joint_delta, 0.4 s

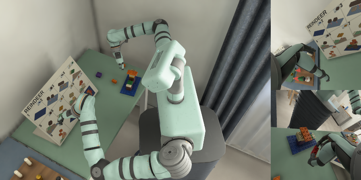R joints -18 85 8 95 149 -102 -72, 267 -500 112, -10 -8 -99, -14 99 -7, 16, tips 14 19 91, 14 58 91, 5 38 53. L joints 74 14 -49 94 75 -131 117, 518 -56 229, 0 0 -100, -100 0 0, 81, tips 13 10 103, 18 -89 104, 3 -89 105. Torso joints 226. Base. Camera 237 546 1303, -3 -58 -81, -100 6 0

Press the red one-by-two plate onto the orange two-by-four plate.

R454534526572502368379485t501505498i501494498m500500500 L500500500500500499501500 B500500500
